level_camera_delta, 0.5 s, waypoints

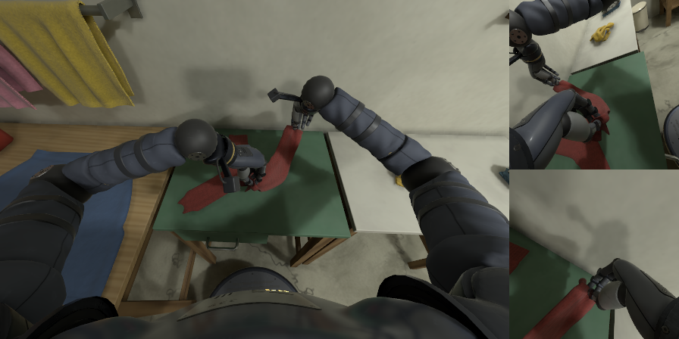R 145 424 499, 0 100 2, 13 -2 99, 0, tips 16 46 122, 22 59 126, 4 52 124, -12 51 122, -27 53 110. L -9 424 268, -1 100 -1, -87 -2 -50, 0, tips 16 -43 122, 22 -57 125, 4 -57 124, -12 -53 122, -28 -55 110. Base. Head -3 54. Camera 1343, 0 81 59, 100 0 0

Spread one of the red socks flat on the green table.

R396493488524486498500t501510496i499489496m500499500r500500500l500500500 L418492468487492521501t501490496i499509497m500502499r500500500 B500500500 E501499
